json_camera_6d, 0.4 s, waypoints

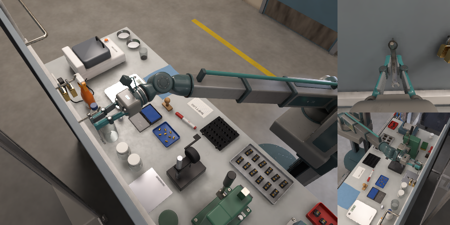R -208 27 687, -78 53 -33, -62 -65 44, 12. Base. Camera 1042, 0 -56 -83
{"arm": {"position": [-0.208, 0.027, 0.687], "rotation": [-0.018, -0.547, -0.837, -0.622, -0.649, 0.438], "gripper": 0.012}, "base": [0.000, 0.000, 0.000]}

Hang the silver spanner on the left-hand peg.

{"arm": {"position": [-0.208, 0.027, 0.687], "rotation": [-0.018, -0.547, -0.837, -0.622, -0.649, 0.438], "gripper": 0.032}, "base": [0.000, 0.000, 0.000]}
